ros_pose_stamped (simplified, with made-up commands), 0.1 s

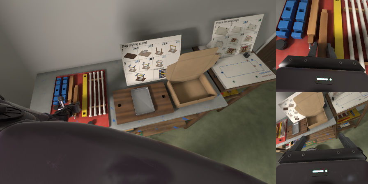R 319 -524 405, 65 42 -64, 33 -91 -26, 110. L 328 533 23, 63 33 -71, 47 -88 0, 30. Base. Head 17 60. Camera 115 19 806, 47 15 -87, 30 -96 0
right_pose: {position: {x: 0.3193, y: -0.5241, z: 0.4046}, orientation: {x: -0.899, y: -0.104, z: -0.380, w: 0.188}}
right_gripper: {position: 0.1100}
left_pose: {position: {x: 0.3276, y: 0.5332, z: 0.0231}, orientation: {x: -0.896, y: -0.225, z: -0.373, w: 0.092}}
left_gripper: {position: 0.0303}
base: {forward: 0.0000, left: 0.0000, turn_left: 0.000}
head: {pan: 0.301, tilt: 1.050}

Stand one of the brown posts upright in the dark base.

right_pose: {position: {x: 0.3194, y: -0.5241, z: 0.4046}, orientation: {x: -0.899, y: -0.104, z: -0.381, w: 0.188}}
left_pose: {position: {x: 0.3278, y: 0.5330, z: 0.0230}, orientation: {x: -0.896, y: -0.225, z: -0.373, w: 0.092}}
left_gripper: {position: 0.0004}
head: {pan: 0.300, tilt: 1.050}
